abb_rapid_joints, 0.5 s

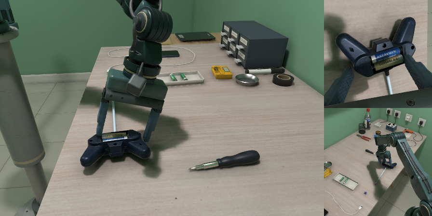R joints 34 67 64 29 58 27, 417 -379 791, -31 -11 -95, -94 -10 32, 88. Camera 457 -807 1096, 8 86 -51, 100 -9 -1
MoveAbsJ [33.5,67.2,63.7,28.8,57.7,26.6], vmax, fine, tool0;
g_MoveTo 87.9;

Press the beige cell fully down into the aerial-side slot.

MoveAbsJ [33.5,67.2,63.5,28.8,57.9,27.0], vmax, fine, tool0;
g_MoveTo 79.6;
